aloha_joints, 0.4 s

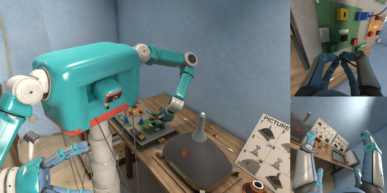R joints 10 43 23 115 109 -66 50, 439 -319 454, 53 84 -7, 85 -53 1, 126, tips 0 -73 123, 72 0 123, 0 72 123, -72 0 123. L joints 40 73 -89 126 74 -82 96, 134 381 89, -53 21 -82, -76 -55 35, 11, tips 0 18 122, 5 0 116, 0 -7 116, -17 0 122. Torso joints 512. Base. Camera 742 -454 801, -59 65 -47, 74 67 0
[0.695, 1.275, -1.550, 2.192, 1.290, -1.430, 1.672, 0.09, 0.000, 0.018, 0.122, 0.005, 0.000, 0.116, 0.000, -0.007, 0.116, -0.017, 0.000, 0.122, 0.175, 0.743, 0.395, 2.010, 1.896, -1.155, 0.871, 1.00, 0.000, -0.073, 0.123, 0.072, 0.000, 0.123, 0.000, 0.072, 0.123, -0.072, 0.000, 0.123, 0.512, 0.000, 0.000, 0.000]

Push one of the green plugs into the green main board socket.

[0.692, 1.265, -1.551, 2.185, 1.284, -1.428, 1.675, 0.00, 0.000, 0.003, 0.115, -0.001, 0.000, 0.112, 0.000, 0.001, 0.112, 0.004, 0.000, 0.109, 0.175, 0.742, 0.394, 2.010, 1.896, -1.155, 0.871, 1.00, 0.000, -0.073, 0.123, 0.072, 0.000, 0.123, 0.000, 0.072, 0.123, -0.072, 0.000, 0.123, 0.512, 0.000, 0.000, 0.000]
